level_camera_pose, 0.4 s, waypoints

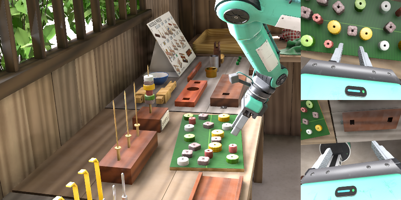R 299 299 1685, 0 100 0, 17 0 99, 110. L 235 547 1287, -49 87 9, 20 1 98, 42. Camera 608, -2 32 95, 100 6 0
R575575671500600500517500599110 L559637572451587509520501598042

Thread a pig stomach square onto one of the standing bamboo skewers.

R575575671500600500516500599110 L558637572453588507513499599042
